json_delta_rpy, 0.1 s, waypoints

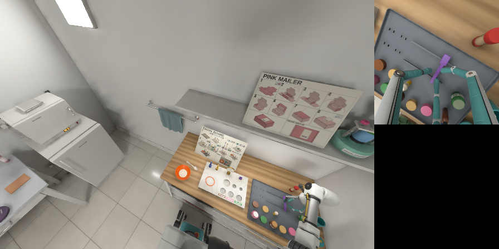R 509 -619 58, 2 16 -99, -9 -98 -16, 27, tips 0 -21 199, 17 10 199, -17 10 200. Base. Camera 54 20 1163, 62 25 -74, 36 -93 -1

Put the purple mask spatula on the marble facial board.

{"arm": {"position": {"x": 0.1, "y": -1.5, "z": -0.8}, "rotation": {"roll": 0.1, "pitch": 0.0, "yaw": 0.0}, "thumb": {"thumb_x": 0.0, "thumb_y": -0.2, "thumb_z": 0.1}, "index": {"index_x": 0.2, "index_y": 0.2, "index_z": 0.1}, "middle": {"middle_x": 0.0, "middle_y": 0.3, "middle_z": -0.1}}, "base": {"forward": 0.0, "left": -1.1, "turn_left": 0.0}}
